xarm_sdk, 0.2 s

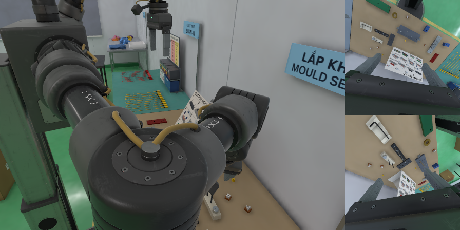R 365 -407 310, 8 48 -87, -84 50 20, 110. L 384 -42 584, 0 0 -100, 0 100 0, 110. Base. Camera 80 -771 728, 39 80 -46, 90 -44 0
right.set_servo_cartesian([364.7, -407.2, 309.9, 167.2, 26.4, -126.7])
right.set_gripper_position(850)
left.set_servo_cartesian([384.1, -42.1, 584.3, 180.0, 0.0, -180.0])
left.set_gripper_position(850)
base.move(0.0, 0.0, 0.0)

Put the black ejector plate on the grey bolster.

right.set_servo_cartesian([374.5, -349.9, 273.5, 173.3, 30.2, -105.3])
left.set_servo_cartesian([384.2, -41.3, 584.0, 180.0, 0.0, -180.0])
